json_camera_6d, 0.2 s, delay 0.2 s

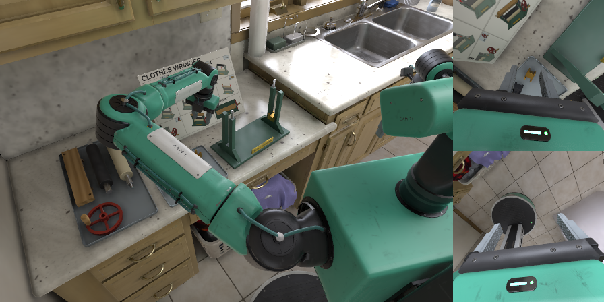R 518 -64 846, 0 68 73, 98 -15 13, 110. L -95 -124 1068, -11 57 81, 91 39 -16, 44. Base. Camera 856, 0 -68 -73
{"right": {"position": [0.518, -0.064, 0.846], "rotation": [-0.198, -0.714, 0.672, 0.980, -0.148, 0.133], "gripper": 0.110}, "left": {"position": [-0.095, -0.124, 1.068], "rotation": [0.409, -0.719, 0.562, 0.906, 0.393, -0.158], "gripper": 0.044}, "base": [0.000, 0.000, 0.000]}

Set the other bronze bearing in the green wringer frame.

{"right": {"position": [0.518, -0.064, 0.846], "rotation": [-0.198, -0.715, 0.671, 0.980, -0.148, 0.132], "gripper": 0.110}, "left": {"position": [-0.124, -0.045, 1.076], "rotation": [0.593, -0.594, 0.543, 0.805, 0.451, -0.386], "gripper": 0.044}, "base": [0.000, 0.000, 0.000]}
